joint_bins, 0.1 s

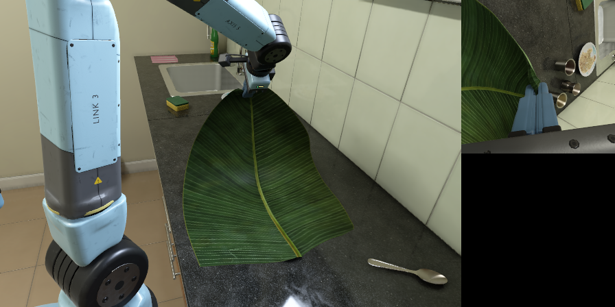R joints -32 2 -2 116 46 47 7, 574 381 1154, 5 63 -77, 6 77 64, 4. Camera 253 -452 1483, 27 81 -52, 95 -30 4

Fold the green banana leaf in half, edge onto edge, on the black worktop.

134 124 122 135 146 137 105 17
